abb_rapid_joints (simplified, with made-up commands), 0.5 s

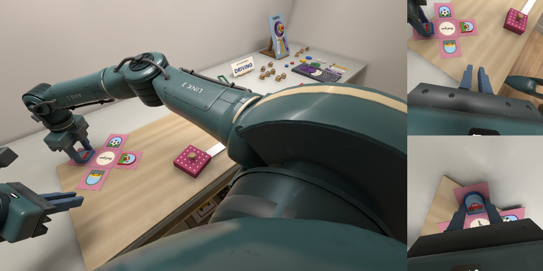R joints 88 12 -109 45 -77 74 0, 617 -134 29, 1 1 -100, 53 -85 0, 43. L joints 104 28 -115 113 -87 31 3, 411 -41 113, 10 -61 -79, -98 -18 1, 14. Torso joints 372. Base. Head -54 45. Camera 78 -66 482, 42 -57 -70, -80 -59 0
T_ROB_R: MoveAbsJ [88.1,11.6,-108.9,44.9,-77.4,74.4,-0.1], v10, fine, tool0;
T_ROB_R: g_MoveTo 43.4;
T_ROB_L: MoveAbsJ [103.7,28.1,-114.8,112.7,-86.6,30.8,2.6], v10, fine, tool0;
T_ROB_L: g_MoveTo 14.0;
Set_torso [371.5];
Set_base [0.0,0.0,0.0];
Set_head [-53.5,44.6];

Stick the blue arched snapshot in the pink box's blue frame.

T_ROB_R: MoveAbsJ [88.0,11.4,-108.9,44.6,-77.4,74.4,-0.2], v10, fine, tool0;
T_ROB_R: g_MoveTo 58.9;
Set_base [-0.1,-0.1,0.0];
